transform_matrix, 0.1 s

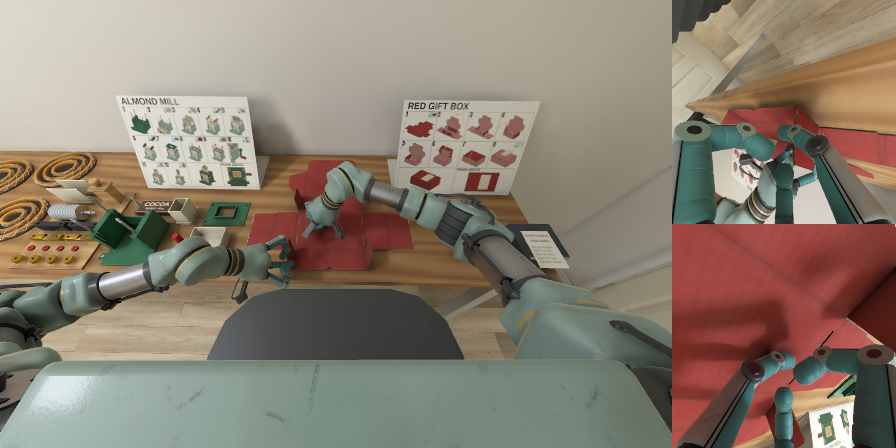R 497 78 9, 0 42 -91, 0 91 42, 14, tips 0 7 142, 17 9 109, -16 9 109. L 357 128 51, 31 -61 -73, 11 78 -61, 9, tips 0 0 147, 16 -9 109, -17 -9 109. Base. Head 0 55. Camera 96 1 617, 57 0 -82, 0 -100 0
right matrix: -1.000 0.002 -0.001 0.497 0.001 0.907 0.421 0.078 0.002 0.421 -0.907 0.009; gripper: 0.014; thumb: 0.000 0.007 0.142; index: 0.017 0.009 0.109; middle: -0.016 0.009 0.109
left matrix: -0.944 0.110 0.310 0.357 -0.109 0.785 -0.610 0.128 -0.310 -0.610 -0.729 0.051; gripper: 0.009; thumb: 0.000 0.000 0.147; index: 0.016 -0.009 0.109; middle: -0.017 -0.009 0.109
base: 0.000 0.000 0.000
head: -0.002 0.961

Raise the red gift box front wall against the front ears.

right matrix: -1.000 0.003 -0.005 0.496 0.001 0.909 0.418 0.078 0.006 0.418 -0.909 0.005; gripper: 0.011; thumb: 0.000 -0.003 0.148; index: 0.017 0.010 0.109
left matrix: -0.956 0.095 0.278 0.376 -0.100 0.783 -0.613 0.128 -0.276 -0.614 -0.739 0.070; thumb: 0.000 0.001 0.147; index: 0.016 -0.010 0.109; middle: -0.017 -0.009 0.108
